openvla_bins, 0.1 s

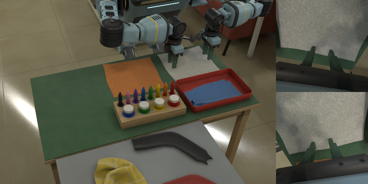R 168 -143 1579, -1 75 67, 35 63 -70, 38. L 351 -190 1633, -1 75 67, -35 -63 70, 38. Base. Camera 1731, 1 -75 -67

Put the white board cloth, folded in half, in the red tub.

128 130 130 128 128 128 88 128 130 130 128 128 128 88 128 128 128
